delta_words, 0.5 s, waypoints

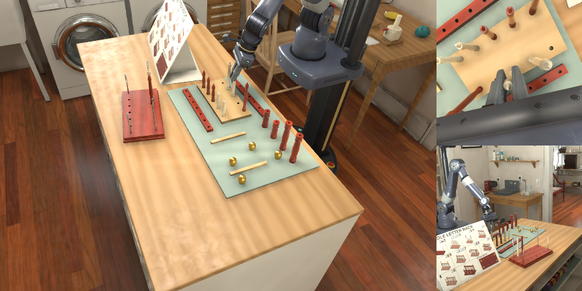R 93 772 1152, -31 95 -4, -17 -1 99, 12. Base. Camera 891, 3 71 70, 100 -4 0

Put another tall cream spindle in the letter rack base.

R left 12 up 77 near 4 close 12 B500500500
